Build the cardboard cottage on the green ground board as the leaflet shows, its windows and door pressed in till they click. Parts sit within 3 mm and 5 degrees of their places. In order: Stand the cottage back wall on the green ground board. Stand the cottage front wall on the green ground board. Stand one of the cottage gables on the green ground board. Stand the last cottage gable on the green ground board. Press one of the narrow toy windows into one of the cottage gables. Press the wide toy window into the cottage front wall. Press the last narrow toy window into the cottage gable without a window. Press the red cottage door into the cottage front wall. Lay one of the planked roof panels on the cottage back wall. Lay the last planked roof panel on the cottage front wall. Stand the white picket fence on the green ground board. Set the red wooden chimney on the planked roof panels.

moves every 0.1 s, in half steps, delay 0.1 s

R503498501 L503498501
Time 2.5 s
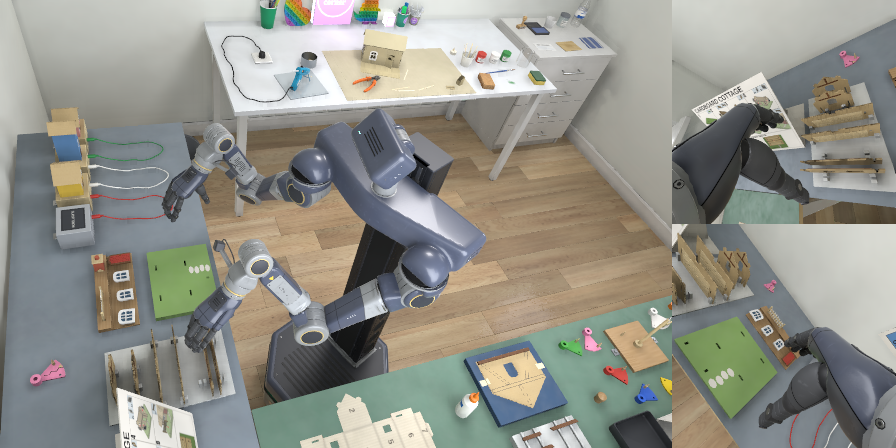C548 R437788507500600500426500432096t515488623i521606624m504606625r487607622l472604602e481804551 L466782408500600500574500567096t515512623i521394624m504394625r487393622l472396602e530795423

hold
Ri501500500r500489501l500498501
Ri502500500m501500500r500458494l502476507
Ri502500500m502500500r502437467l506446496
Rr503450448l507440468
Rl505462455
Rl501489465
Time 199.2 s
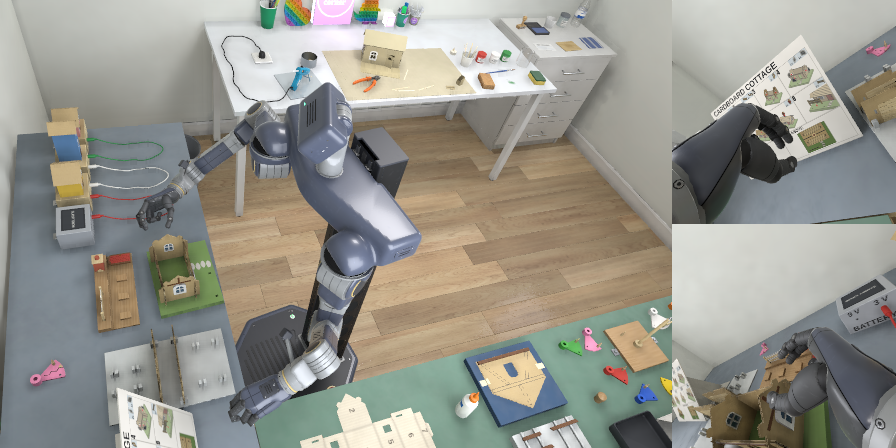C548 R408814511513521403401492485050t515514624i524579625m506579626r490540566l479540560e483764593 L491803365470594484583534544018t515470625i523437625m506437626r491460565l478461560e543818433

R481482479505526525500e500500500
R481482479505526525500e500502500
R482484480507528524500e501510497
R479486480510530522500e502516496
R479488480513530518500e503522494
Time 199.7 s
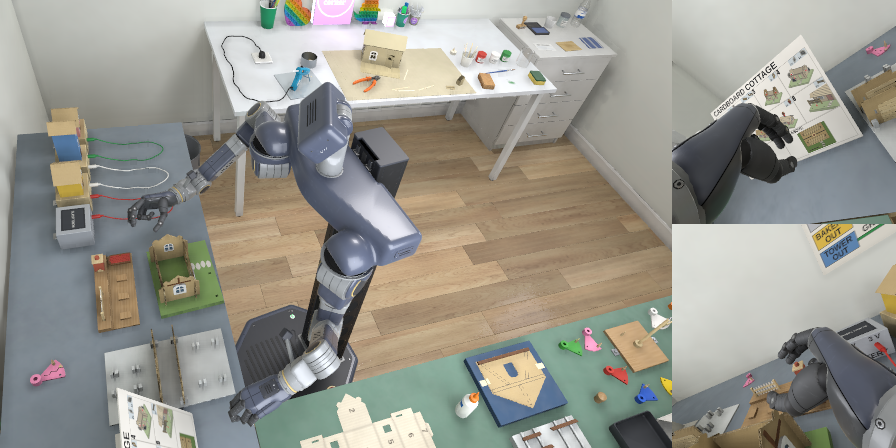C548 R401810506484526405405470508050t515514624i524579625m506579626r490540566l479540560e483765593 L491803365470594484583534544018t515470625i523437625m506437626r491460565l478461560e543819433

R481488479512532514500e502524492
R482490480515534510500e504528491
R483494482517532506500e504536486
R481496483519532501500e505542484
R484498484519532496500e490536483
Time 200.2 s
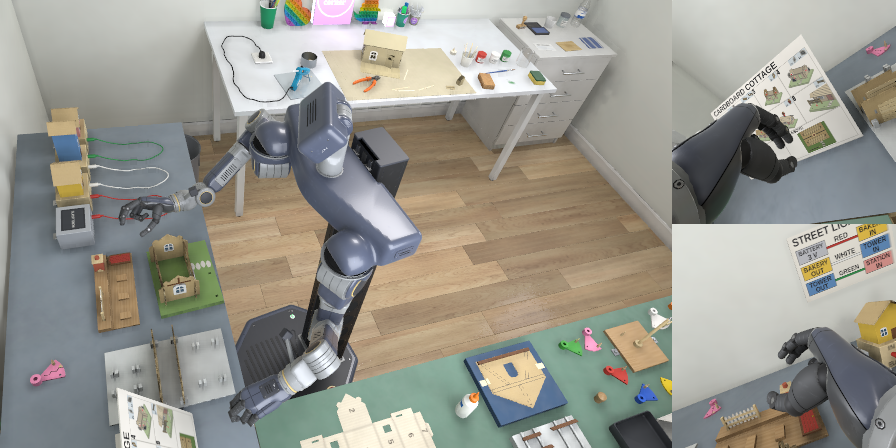C548 R394808501455535418414458530050t515514624i524579625m506579626r490540566l479540560e483774590 L491803365470594484583534544018t515470625i523437625m506437626r491460565l478461560e543818433

R485500486518532492500e463520484
R486504487519532489500e439504486
R487508489519530485500e434504480
R488508491518528483500
R491508492517526481500
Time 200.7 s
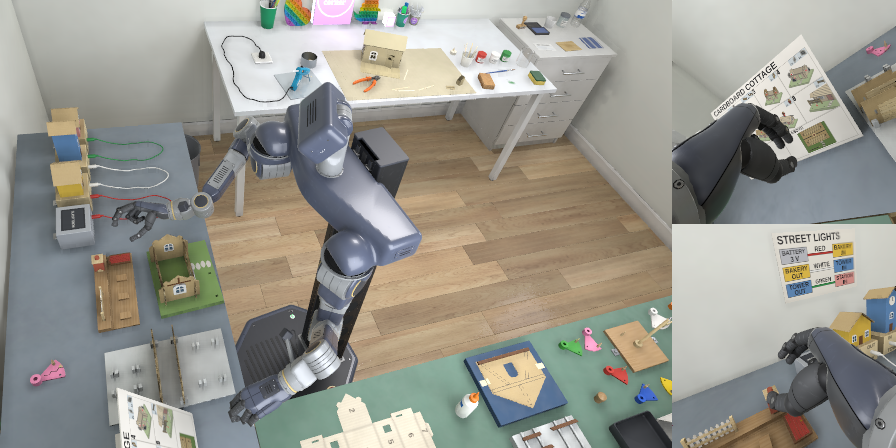C548 R389810498439553441421461547050t515514624i524579625m506579626r490540566l479540560e469777584 L491803365470594484583534544018t515470625i523437625m506437626r491460565l478461560e543819433

R492508493516526479500
R492508493515526478500
R491510492516526475500e460540449
R491510492514524476500e474552441
R492508493514522476500e504582426
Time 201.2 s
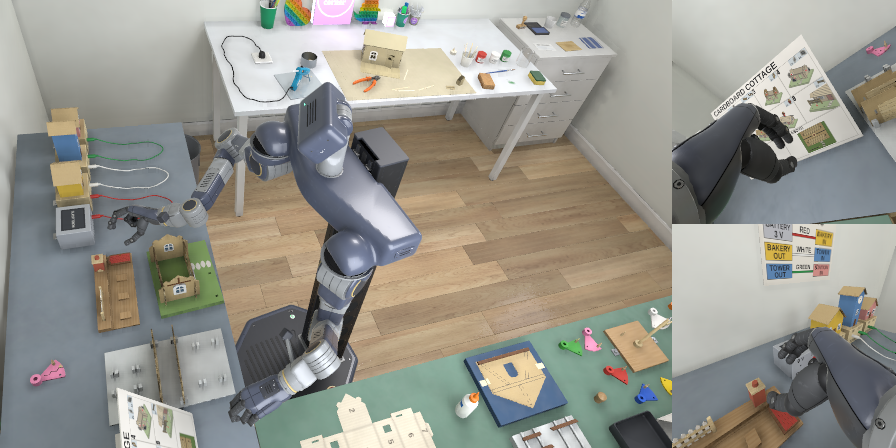C548 R386813497441573464426469560050t515514624i524579625m506579626r490540566l479540560e458787572 L491803365470594484583534544018t515470625i523437625m506437626r491460565l478461560e543818434

R492510498514522476500e519594411
R495512498513522474500e510576407
R495514498512522473500e494552409
R492514498512522473500e484534415
R493514499510522473500e479520422
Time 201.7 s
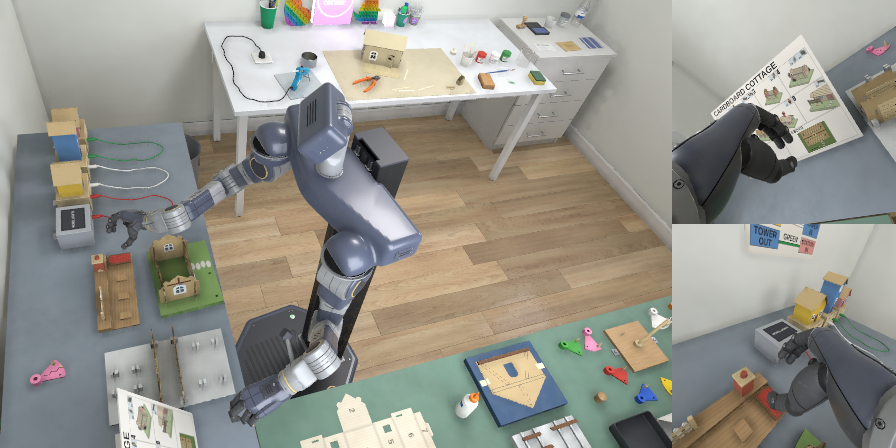C548 R385818496457589485433480572050t515514624i524579625m506579626r490540566l479540560e459805548 L492803365470594484583534544018t515470625i523437625m506437626r491460565l478461560e543819433

R493514499510522473500e476510429
R494514501510522473500e473504432
R494514501509520472500e471498436
R493514499508520473500e471492441
R493512499508520473500e473488444
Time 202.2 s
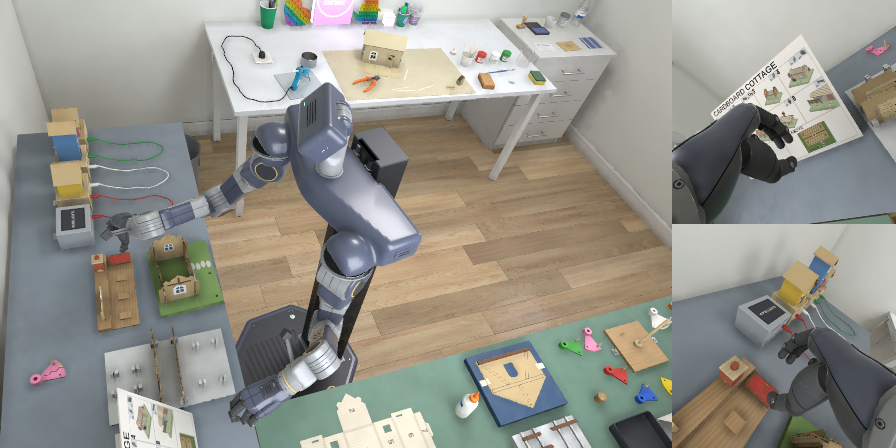C548 R383823497481598499444490582050t515514624i524579625m506579626r490540566l479540560e452806530 L491803365470594484583534544018t515470625i523437625m506437626r491460565l478461560e543819433

R494512501507518475500e478488448
R492508502506514478500e492496438
R495510503504514479500e509504419
R498514504505514476500e511498413
R499516503507514475500e502488423
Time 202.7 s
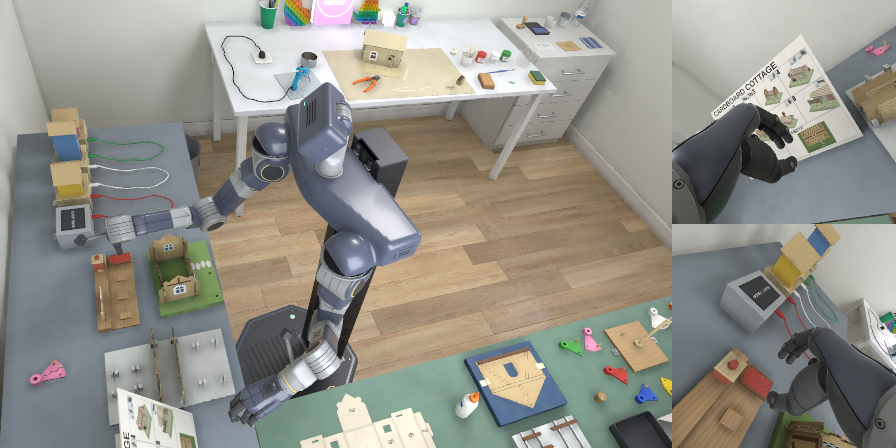C548 R383826497505600506456497590050t515514624i524579625m506579626r490540566l479540560e451804511 L491803365470594484583534544018t515470625i523437625m506437626r491460565l478461560e543818434

R498516504505514481500e494482441
R498520504505512484500e492482458
R499530503504510486500e494484469
R501536502503508489500e496490477
R501522502
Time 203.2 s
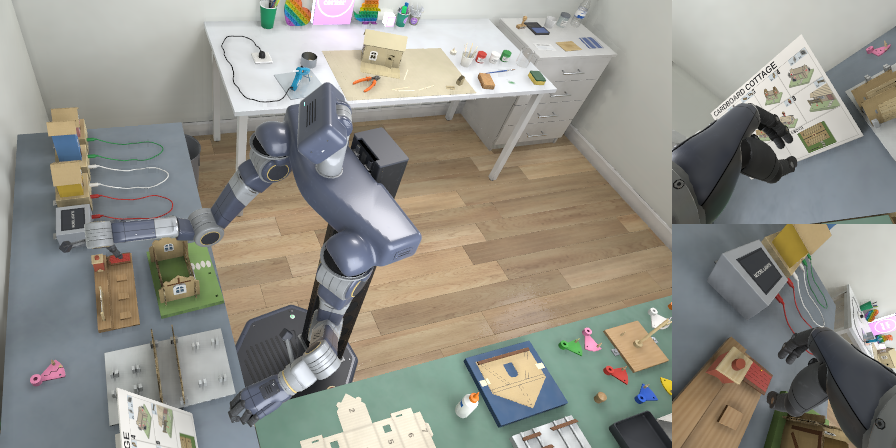C548 R383833498523597509466500594050t515514624i524579625m506579626r490540566l479540560e449800500 L491803365470594484583534544018t515470625i523437625m506437626r491460565l478461560e543818434

hold
R501498502
hold
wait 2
R499500503
hold
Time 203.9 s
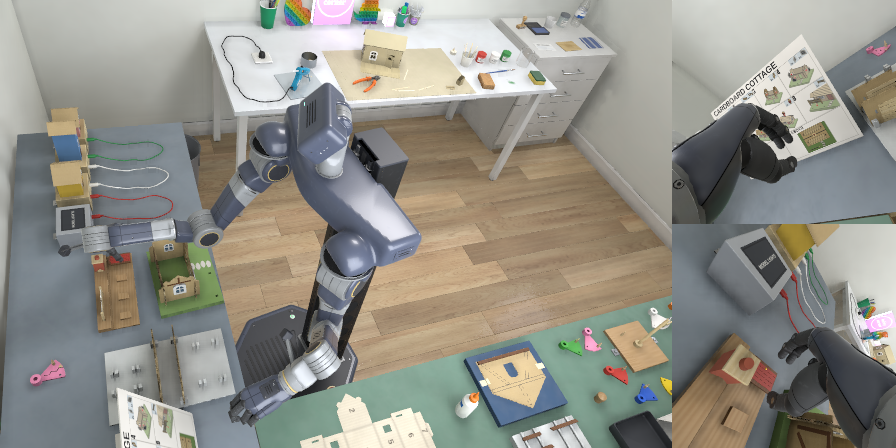C548 R382835498524597509467500594050t515514624i524579625m506579626r490540566l479540560e449800500 L492803365470594484583534544018t515470625i523437625m506437626r491460565l478461560e543819433

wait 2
Ri500501500
Rt500496501i499506501m499493497
Rt500487501i496515501m499478485
Rt500479500i494521500m499468466
Rt501479498i494518498m500474460
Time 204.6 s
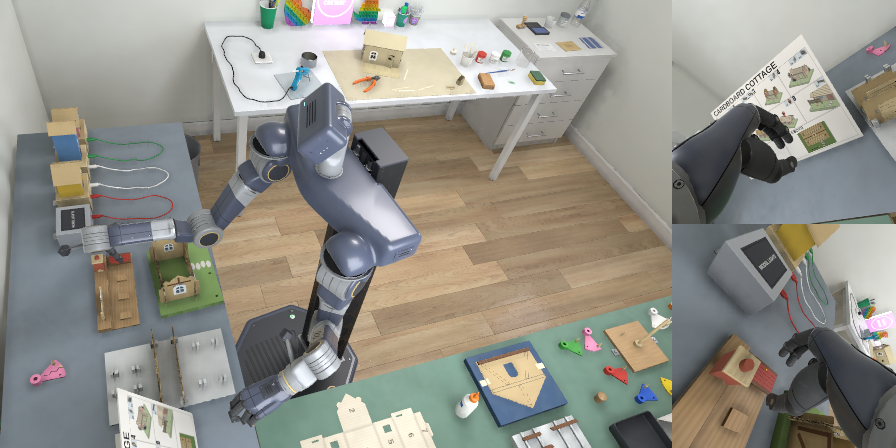C548 R382835498524597509467500594056t515506625i521591627m505563615r490540566l479540560e449800500 L492803365470594484583534544018t515470625i523437625m506437626r491460565l478461560e543819433

Ri495511497m501487470
Rt500494498
Rm501499494
Rm500501495
R501502502t500511502i500495502
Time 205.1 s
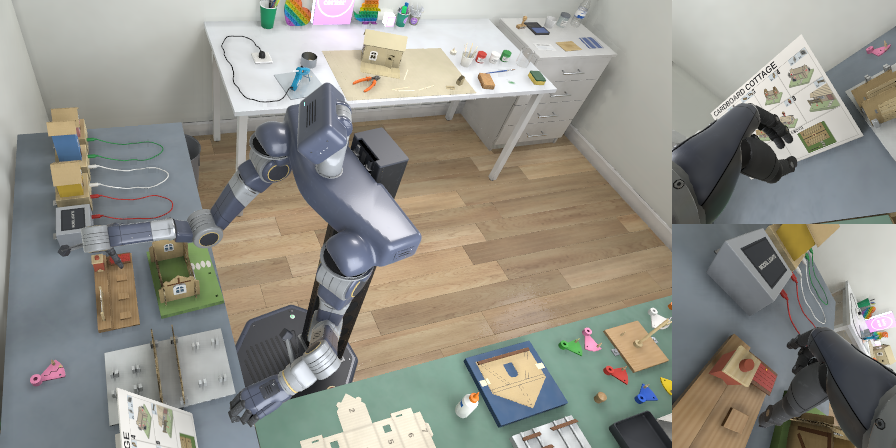C548 R382835498524597509467500594071t515488623i515606624m506543577r490540566l479540560e449800500 L492803365470594484583534544018t515470625i523437625m506437626r491460565l478461560e543819433

R500512500t500516501i500489502
R500522500t500516497i500489501e505498488
R500526500499502498500t500512492i500488497e506498483
R500526500t501512484i500489491e506498483
R499526498t501509486i501486482e507498487
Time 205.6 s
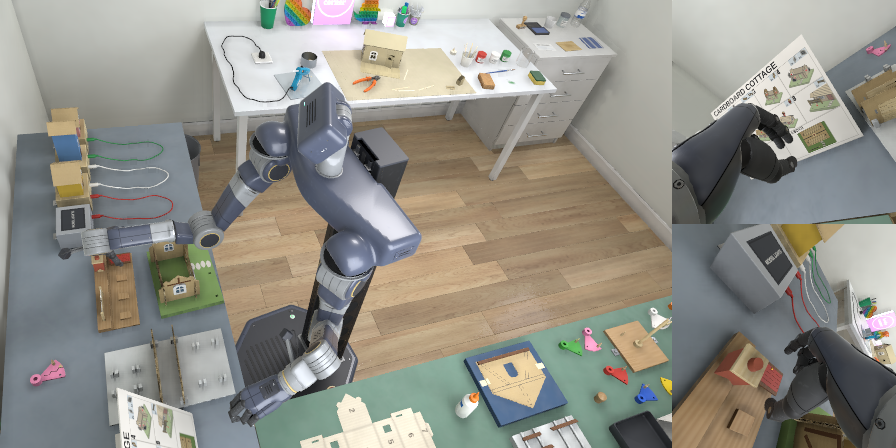C548 R382840498525596508468500595043t515509619i515589624m506544574r490540566l479540560e450800497 L492804365470594484583534544018t515470625i523437625m506437626r491460565l478461560e543819433

R500524500t500504492e505500493
R503522501t500501497i500497493e503500498
R503520501t500502499i499500501
Rt500501499i499500500
Ri500500499
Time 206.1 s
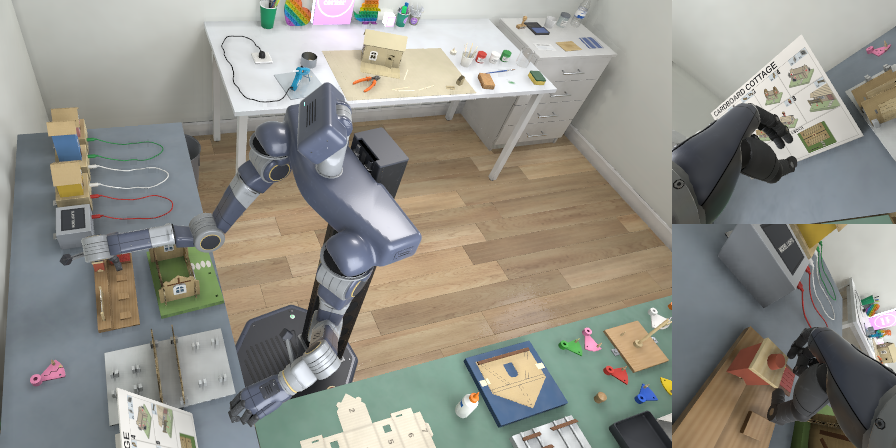C548 R382846498525596508468500595030t516516607i516578609m506544574r490540566l479540560e451800496 L492803365470594484583534544018t515470625i523437625m506437626r491460565l478461560e543818434

hold
hold
R501502502
R501504502
R503504501499502503500
hold
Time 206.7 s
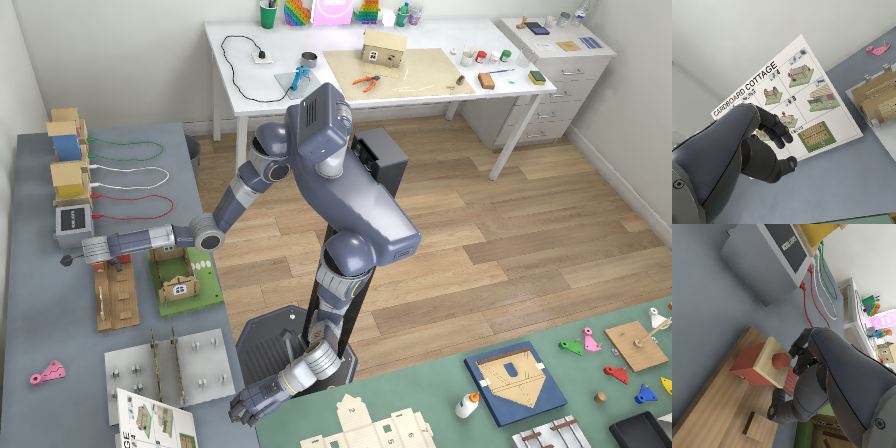C548 R382847498525596508468500595030t516516607i516578608m506544574r490540566l479540560e451801496 L492803365470594484583534544018t515470625i523437625m506437626r491460565l478461560e543818434

R503500501500500500500
hold
Rt500505500i500495500
hold
Ri501495500
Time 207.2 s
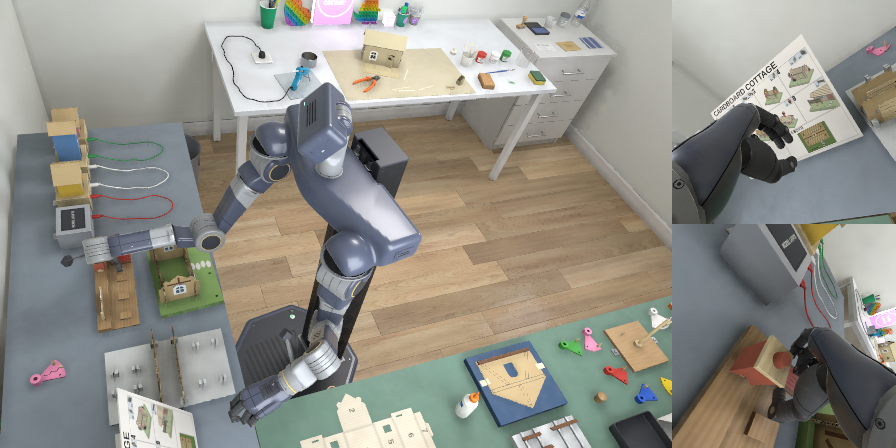C548 R382847498525597508468500595024t516520607i516575608m506544574r490540566l479540560e451801496 L492803365470594484583534544018t515470625i523437625m506437626r491460565l478461560e543818434

Rt501503500i501495500
Ri501495500
Rt500498500i500499500
Rt500500499i500498499m500500499r500500499l500500499
Rm500500497r500500497l500500497
Rt500503499i500496499
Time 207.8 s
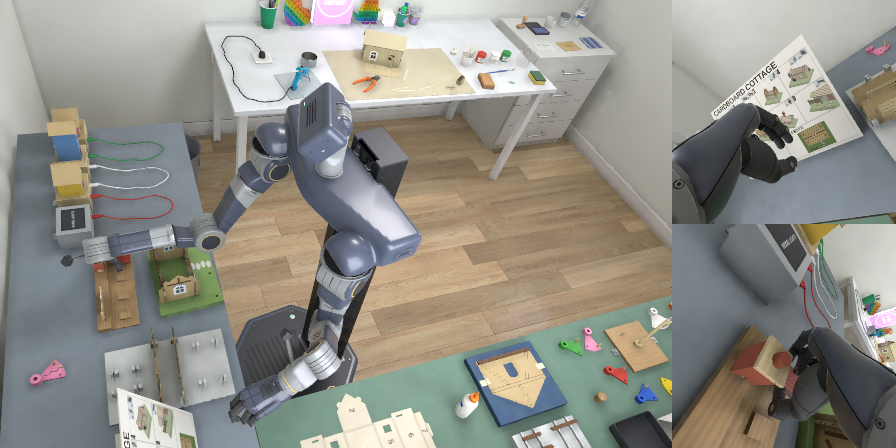C548 R382847498525597508468500595022t517520607i517571608m506544573r490540565l479540558e451801496 L492803365470594484583534544018t515470625i523437625m506437626r491460565l478461560e543818434

Rm500500497r500500497l500500497
Rt500503499i501496499m500500497r500500497
Rm500500497l500501498
Rm500500497r500501498l500501498
Rm500500497
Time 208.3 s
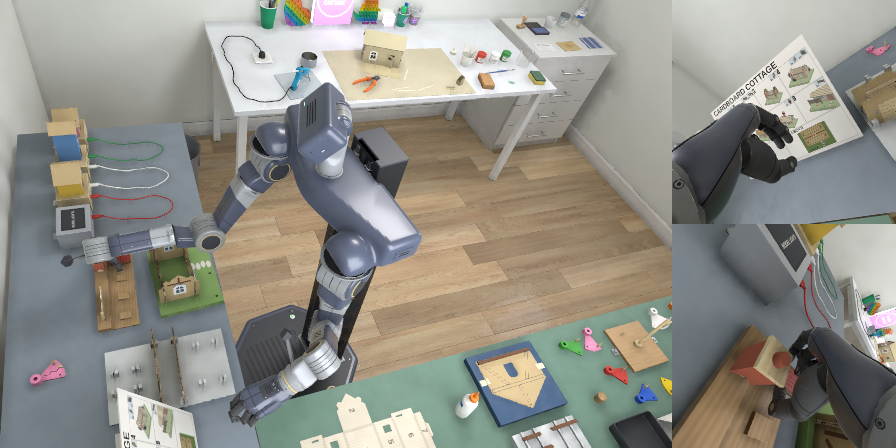C548 R382847498525597508468500595022t517521607i517571608m506544568r490540561l478540555e451801496 L492803365470594484583534544018t515470625i523437625m506437626r491460565l478461560e543818434

hold
R501494502r500501499
R501486502
R500474500
R500458500e499494487
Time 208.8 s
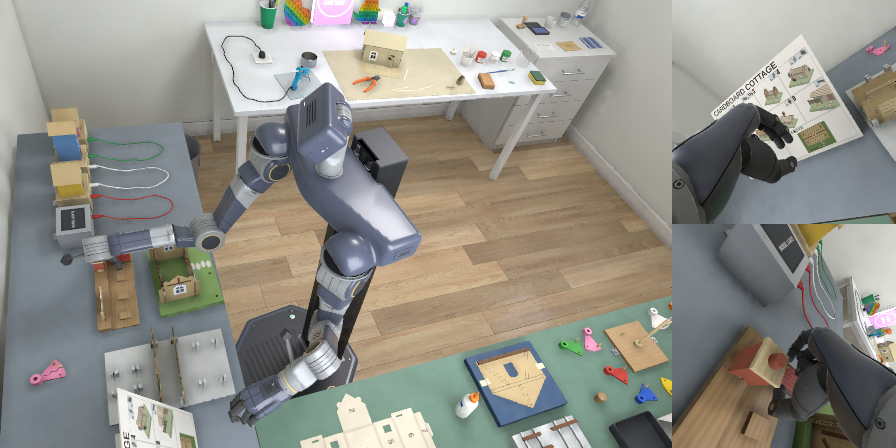C548 R382844498525597508468500595022t517521607i517571608m506544566r490541559l478541554e451800496 L491803365470594484583534544018t515470625i523437625m506437626r491460565l478461560e543818434

R505448502499500503500e505496484
R512446505498500504500e510502490
R518452508497502506500e520508491
R525458511495502512500e531516489
R536458514493502516500e545522491
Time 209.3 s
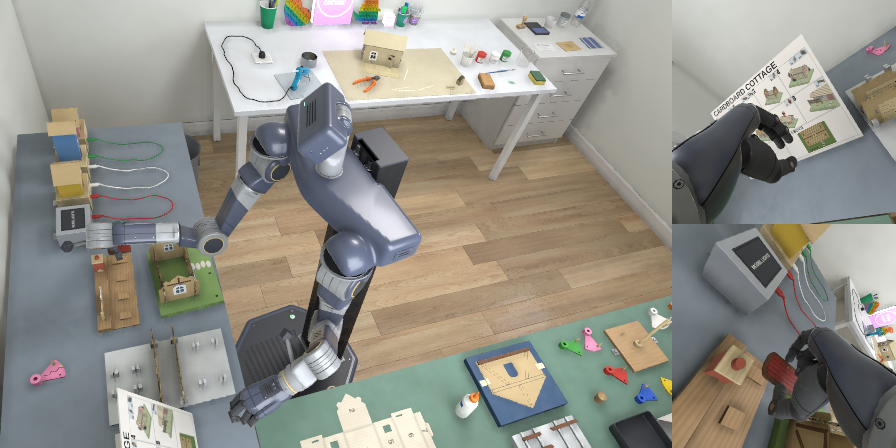C548 R385831499519598505469501595022t517521607i517571608m506544566r490542559l478541554e456802493 L492803365470594484583534544018t515470625i523437625m506437626r491460565l478461560e543819433

R548454519491504521500e557526491
R556450521489504525500e564528491
R561448523488504527500e566526495
R565450521489506529500e568524498
R566454520487504530500e569522504
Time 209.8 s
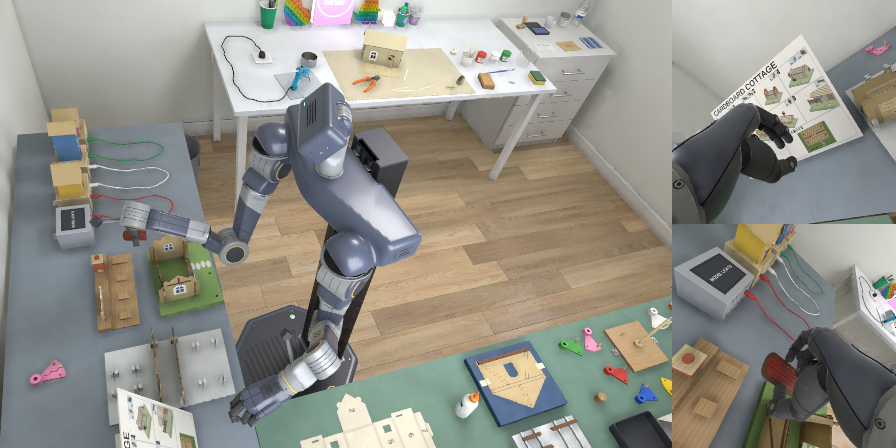C548 R399818503494600494472504596022t517521607i517571608m506544566r490542559l478541554e474810492 L492803365470594484583534544018t515470625i523437625m506437626r491460565l478461560e543819433

R567460517487504530500e572522514
R566466515488504532500e573524532
R565474514488502532500
R566480511486502533500
R566488506486500533500
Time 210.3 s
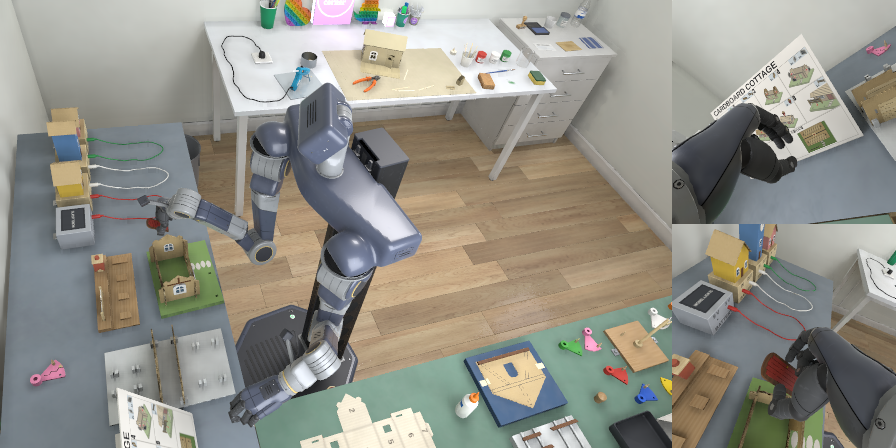C548 R416809507464592484473506596022t517521607i517571608m506544566r490542559l478541554e493817506 L492803365470594484583534544018t515470625i523437625m506437626r491460565l478461560e543819433

R562498504489498534500
R562510499489498534500e520484693
R562522495488498532500e512460684
R561538491490498531500e512444654
R558550485491496533500e511442618
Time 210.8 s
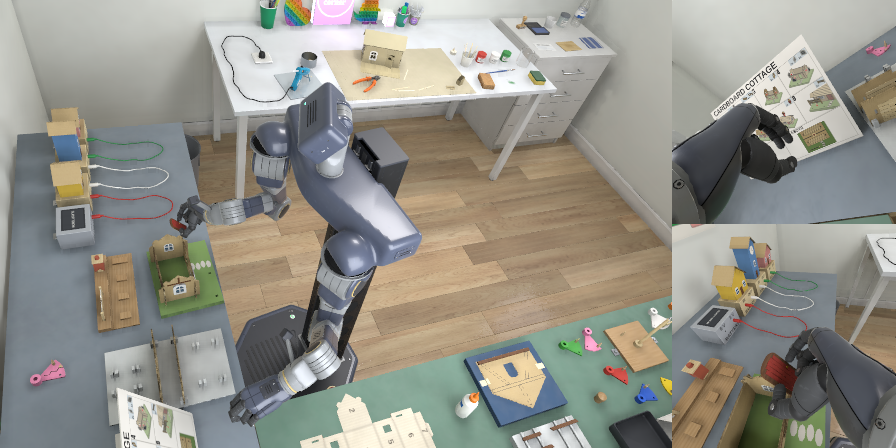C548 R431812506437573475469505595022t517521607i517571608m506544566r490542559l478541554e499811554 L492803365470594484583534544018t515470625i523437625m506437626r491460565l478461560e543818433

R555560483492496530500e516454581
R548566480494494526500e520468544
R539562480497494523500e523482521
R530552483496496518500e517494506
R514546485498496513500t500502499
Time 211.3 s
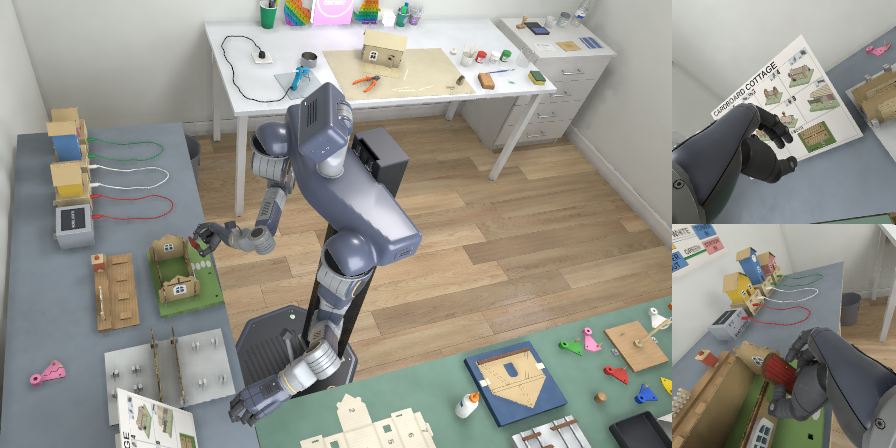C548 R442827501422554469464501593022t517521607i517571608m506544566r490542559l478541554e504804565 L492803365470594484583534544018t515470625i523437625m506437626r491460565l478461560e543819433

R502548483499496510500m500500501
R494546485r500500501
R487536489499500503500l501500501
R487522493m500500501
R495510498
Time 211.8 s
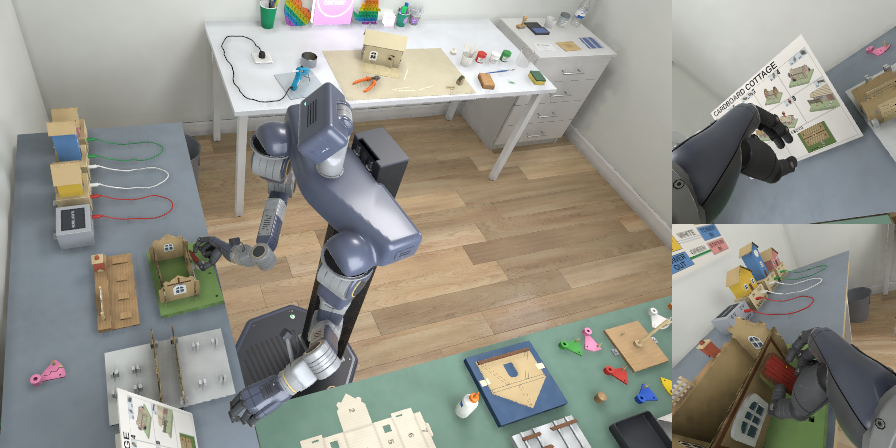C548 R439837497419550468463500593021t517521607i517571608m506544567r490541560l479541555e504806562 L492803365470594484583534544018t515470625i523437625m506437626r491460565l478461560e543819433

hold
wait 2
R500500500500502500500
R498500501499506498500
R498500501499506498500
R498500501499506498500
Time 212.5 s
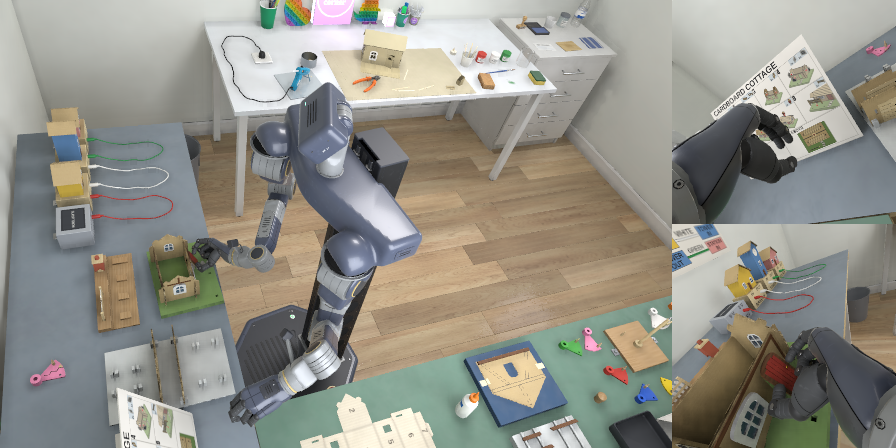C548 R439838497419550470465501594021t517521607i517571608m506544568r490541560l479541555e504807561 L492803365470594484583534544018t515470625i523437625m506437626r491460565l478461560e543819433

R497502499
R495502498
R495500498
R495500498
R495500498
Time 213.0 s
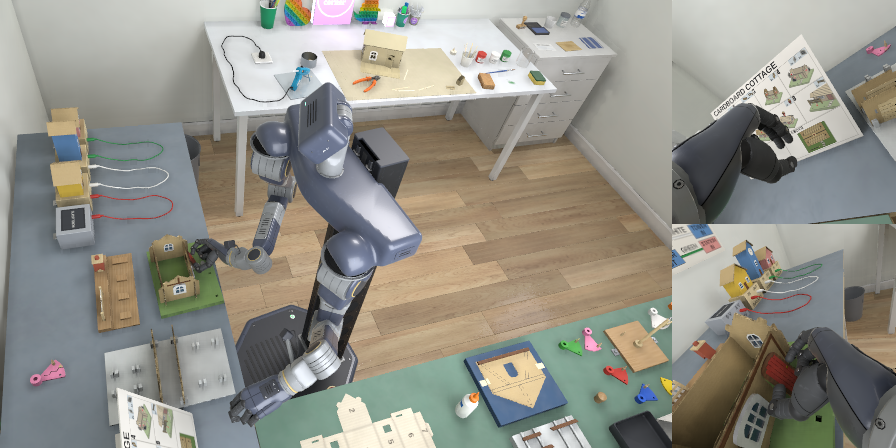C548 R438838497419551471467501594021t517521607i517571608m506544568r490541560l479541555e504808559 L492803365470594484583534544018t515470625i523437625m506437626r491460565l478461560e543819433

hold
R497500499
R497500499
hold
R500500500
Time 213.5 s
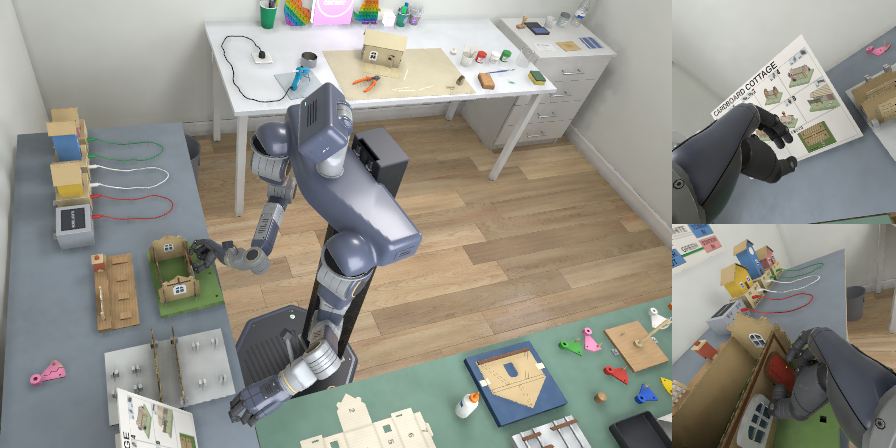C548 R436838496419551471467501594021t517521607i517571608m506544568r490541560l479541555e504808558 L492803365470594484583534544018t515470625i523437625m506437626r491460565l478461560e543819433

hold
hold
R498498501501500502500
R497496499502502503500
R496498498
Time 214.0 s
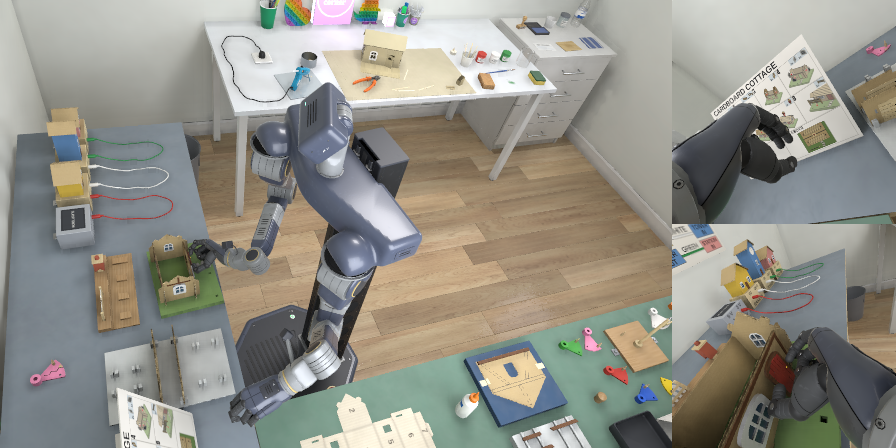C548 R436838496418550472467500595021t517521607i517571608m506544568r490541560l479541555e504809558 L492803365470594484583534544018t515470625i523437625m506437626r491460565l478461560e543819433

hold
R497498499
R497498499
R497500499
R497502499
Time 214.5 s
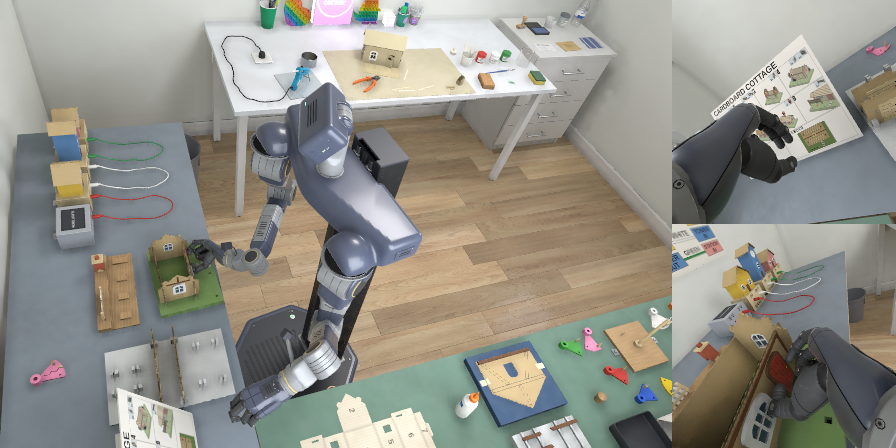C548 R435838496418550472468500595021t517521607i517571608m506544568r490541560l479541555e504809557 L492803365470594484583534544018t515470625i523437625m506437626r491460565l478461560e543819433

R497502499
R495502498
Ri500495498m500500499r499500499l500500499
R498500501500500500500
hold
R500500500
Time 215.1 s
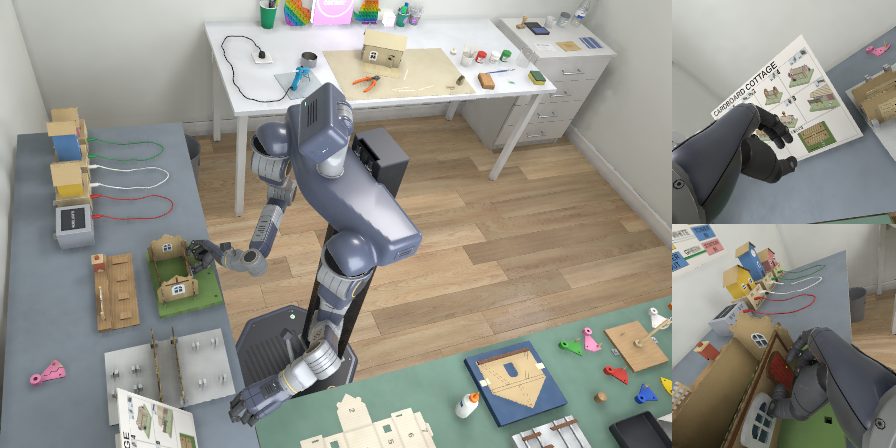C548 R435838496418550472468500595021t517521607i517571608m506544567r490541560l479541554e504809557 L492803365470594484583534544018t515470625i523437625m506437626r491460565l478461560e543819433

hold
hold
hold
R497502499
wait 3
R501500502
Ri501496499
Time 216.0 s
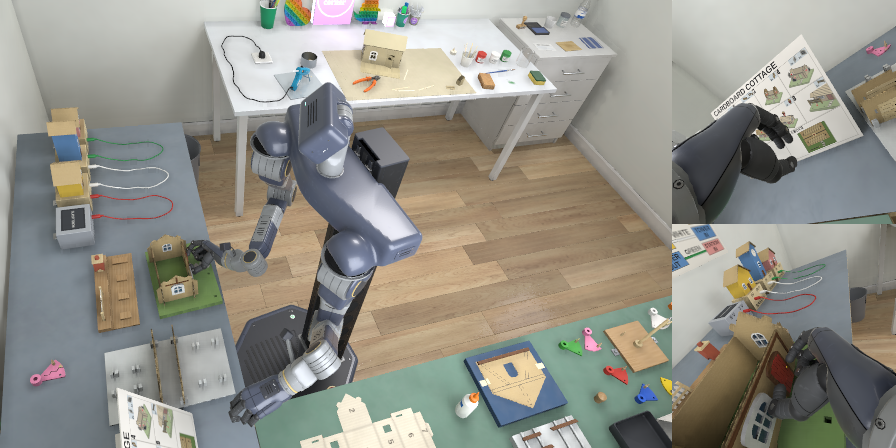C548 R434838495418550472468500595021t517521607i517571608m506544567r490541559l479541554e504809557 L492803365470594484583534544018t515470625i523437625m506437626r491460565l478461560e543819433

R501500502t500501500i500499500
Rt500499500i500501500
Rt500497500i500502500
Rt499496500i500504500
Rt498496501i499504500
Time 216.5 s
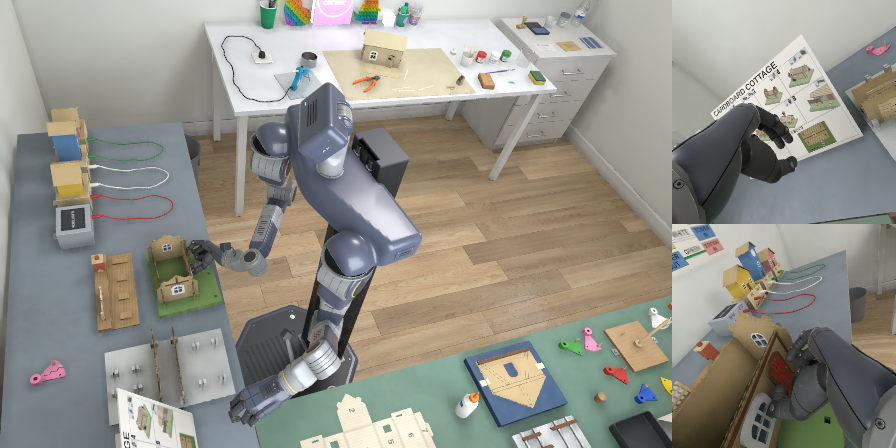C548 R434838496418550472468500595025t517519607i517573608m506544567r490541559l479541554e504809557 L492803365470594484583534544018t515470625i523437625m506437626r491460565l478461560e543819433

hold
Rt500498500
hold
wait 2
R506498503
R512496505t501500500
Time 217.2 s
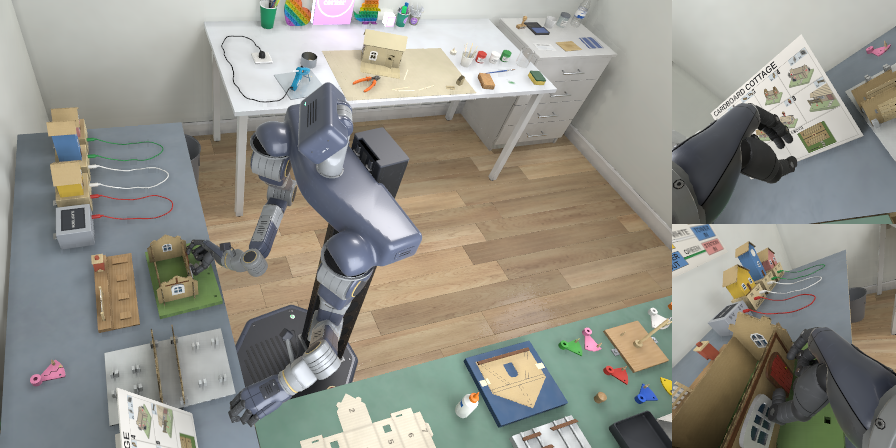C548 R435838496418550472468500595029t516516607i516576608m506544567r490541559l479541554e504809557 L492803365470594484583534544018t515470625i523437625m506437626r491460565l478461560e543819433

Rt501501500i500501500m500500502r500500502l500500501e492498507
R505498502m500499504l500498503
Rm500500505l500499504
Rm500500505r500500502l501499504
Rt500505499i501495499m500500504r500499505
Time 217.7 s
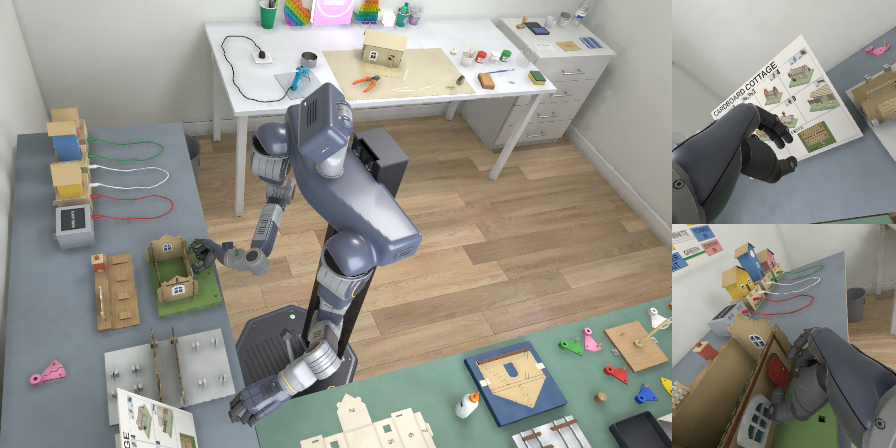C548 R436838496418550472468500595028t517517607i516577608m506544572r490541562l478539558e503809558 L492803365470594484583534544018t515470625i523437625m506437626r491460565l478461560e543819433

Rt500506499
Ri500495500l500500501
Ri500495500
Ri500495500
Rt500501500i500495500
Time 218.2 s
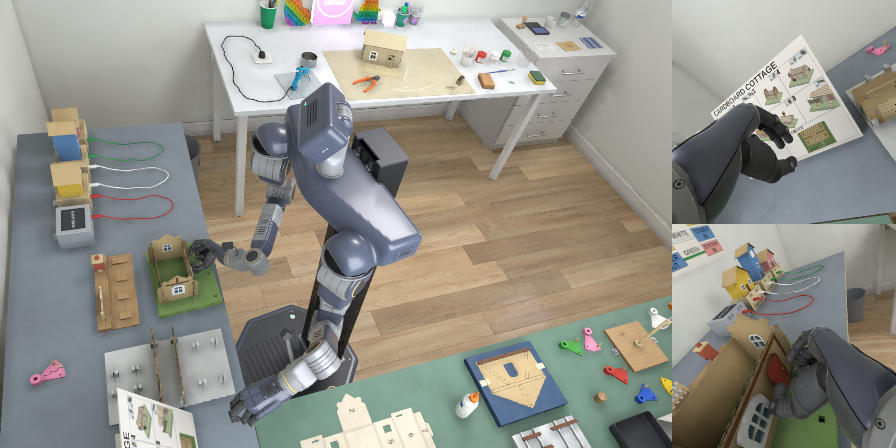C548 R436838496418550472468500595018t517523606i517569608m506543574r490540566l478539560e503809558 L492803365470594484583534544018t515470625i523437625m506437626r491460565l478461560e543819433

Rt501503500i501495500
Rt501504500i501495500
Rt501504500i501495500
Rt500504500i500495500
Rt500503500i500495500
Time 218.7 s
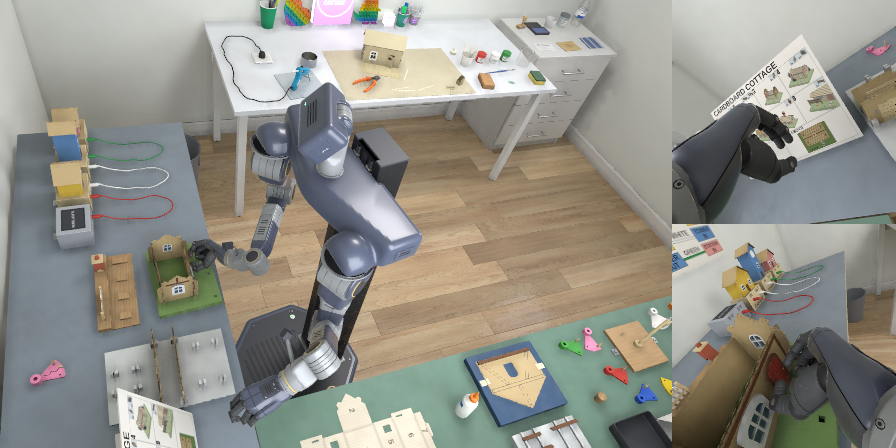C548 R436838496418550472468500595010t517528606i518561608m506543574r490540566l478539560e503809558 L492803365470594484583534544018t515470625i523437625m506437626r491460565l478461560e543819433

Rt500503500i500495500
Rt500504500i501495500
Rt500504500i501495500
Rt500504500i501495500
Rt500504500i500495500
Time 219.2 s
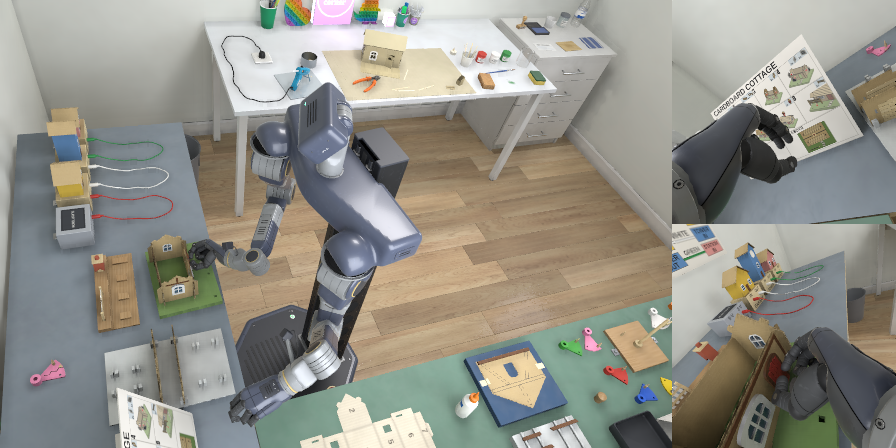C548 R436838496418550472468500595000t517533606i519554608m506543574r490540566l478539560e503809558 L492803365470594484583534544018t515470625i523437625m506437626r491460565l478461560e543819433

Rt500504500
Rt500504500
Rt500504500
Rt500504500
Rt500505500i500500499
